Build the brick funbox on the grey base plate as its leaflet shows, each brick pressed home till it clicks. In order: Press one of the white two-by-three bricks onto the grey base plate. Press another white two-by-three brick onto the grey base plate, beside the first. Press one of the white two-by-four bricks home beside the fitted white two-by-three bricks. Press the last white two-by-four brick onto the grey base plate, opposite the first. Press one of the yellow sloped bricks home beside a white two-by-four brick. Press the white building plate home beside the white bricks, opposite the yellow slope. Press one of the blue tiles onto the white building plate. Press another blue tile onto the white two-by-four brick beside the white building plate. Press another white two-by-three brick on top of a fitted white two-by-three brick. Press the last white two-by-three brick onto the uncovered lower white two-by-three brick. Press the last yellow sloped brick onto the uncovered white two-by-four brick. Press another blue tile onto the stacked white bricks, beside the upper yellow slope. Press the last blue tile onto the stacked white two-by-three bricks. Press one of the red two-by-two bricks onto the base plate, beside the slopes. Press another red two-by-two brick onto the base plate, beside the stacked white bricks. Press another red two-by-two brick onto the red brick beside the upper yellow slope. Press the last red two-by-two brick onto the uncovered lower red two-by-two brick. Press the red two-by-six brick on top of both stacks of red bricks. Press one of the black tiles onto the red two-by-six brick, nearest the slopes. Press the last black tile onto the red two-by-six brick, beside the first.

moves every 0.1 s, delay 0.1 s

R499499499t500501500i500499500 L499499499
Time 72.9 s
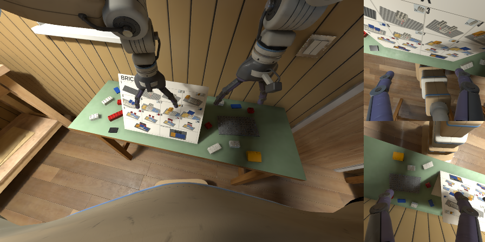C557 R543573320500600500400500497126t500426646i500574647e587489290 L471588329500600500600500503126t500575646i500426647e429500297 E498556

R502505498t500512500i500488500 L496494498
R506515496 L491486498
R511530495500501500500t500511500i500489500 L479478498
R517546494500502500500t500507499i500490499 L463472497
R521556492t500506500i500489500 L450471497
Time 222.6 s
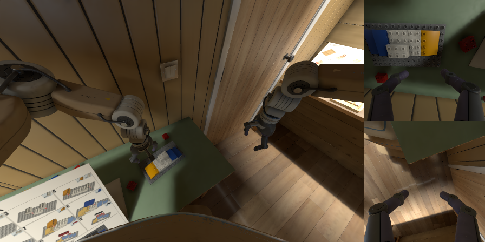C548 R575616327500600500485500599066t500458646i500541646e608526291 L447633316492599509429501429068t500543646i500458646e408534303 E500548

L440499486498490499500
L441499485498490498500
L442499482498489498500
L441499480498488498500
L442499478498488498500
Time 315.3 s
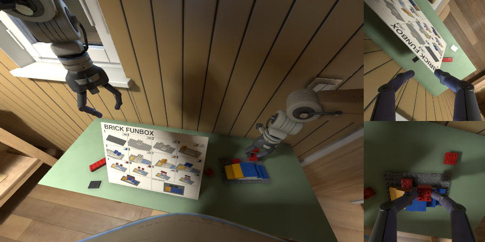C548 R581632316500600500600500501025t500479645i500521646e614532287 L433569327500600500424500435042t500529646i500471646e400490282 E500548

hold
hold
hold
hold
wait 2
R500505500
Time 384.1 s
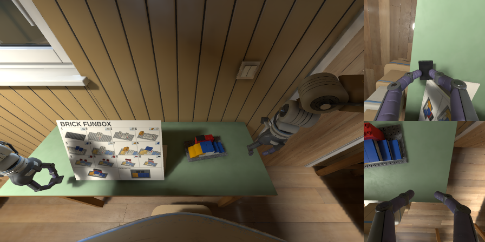C548 R577617312500600500600500500042t500470646i500529646e617524285 L363633291500600501479499598014t500518646i500487647e354539243 E500548

L560477503
L564483503
L565487503
Re499501501 L565488503e519488551
L564488502e526484555
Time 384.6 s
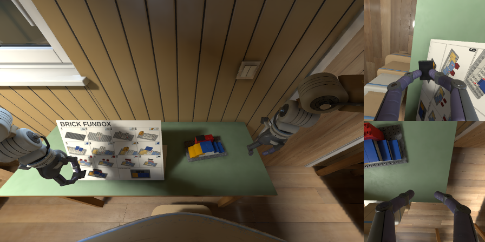C548 R577617312500600500600500500042t500470646i500529646e616524285 L396624293499600501479499598014t500518646i500487647e359536261 E500548

L564488502e534479558
L565488502e545479559
L564488502
L564489502
L563489502e561482539
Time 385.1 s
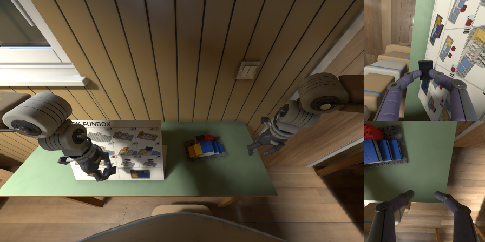C548 R577617312500600500600500500042t500470646i500529646e616524284 L430619295499600500479499598014t500518646i500487647e383526291 E500548

L564488502e565479532
L563488502e564485523
L560489502
L556489502
L545491502
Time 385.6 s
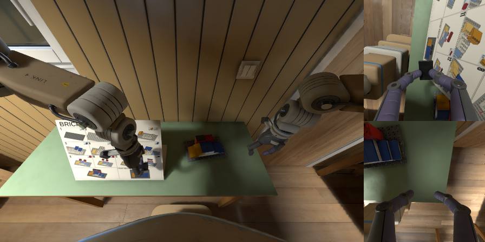C548 R577617312500600500600500500042t500470646i500529646e616524284 L463613297499600500479500598014t500518646i500487647e417518303 E500548

L529494501
L514497500
L504498499
hold
hold
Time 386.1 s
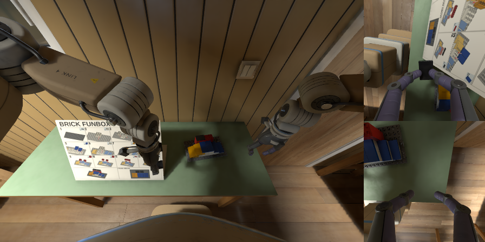C548 R576617312500600500600500500042t500470646i500529646e616524284 L471611297500600500479500598014t500518646i500487647e424518303 E500548

hold
hold
L498499499
L496500499
hold
hold
